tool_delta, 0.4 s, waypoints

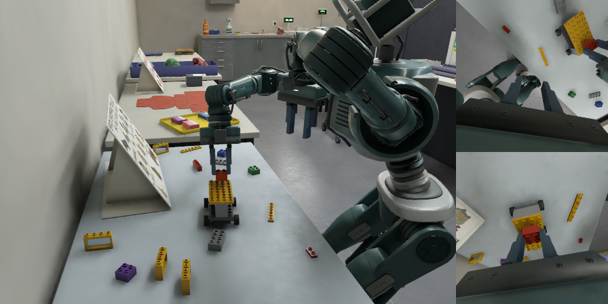R -19 416 943, 3 94 -34, 100 -1 7, 30. L 178 282 886, -1 100 0, -69 -1 73, 40. Base. Camera 533, 0 36 93, 100 0 0

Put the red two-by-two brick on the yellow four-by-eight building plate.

R494495505501500500471 L500500500500499499500 B500500500
